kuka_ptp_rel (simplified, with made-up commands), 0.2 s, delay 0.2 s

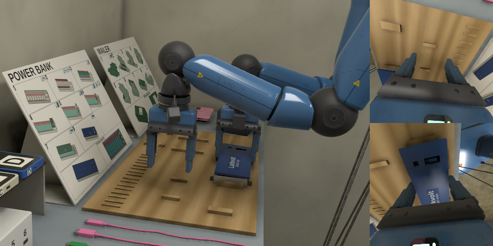R joints -31 1 105 1 -105 -59, 389 -26 44, 0 3 -100, -100 0 0, 82. L joints -2 15 94 0 -109 -88, 520 199 84, 0 0 -100, 100 1 0, 72. Torso joints 734. Base. Camera 359 1089 435, 14 -95 -28, -98 -17 7

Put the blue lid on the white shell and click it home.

R: PTP_REL {A1 0.50, A2 0.74, A3 -1.18, A4 0.77, A5 -0.66, A6 -0.15}
R: GRIP(69.9)
L: PTP_REL {A1 -0.01, A2 -0.07, A3 0.17, A4 -0.01, A5 -0.07, A6 0.01}
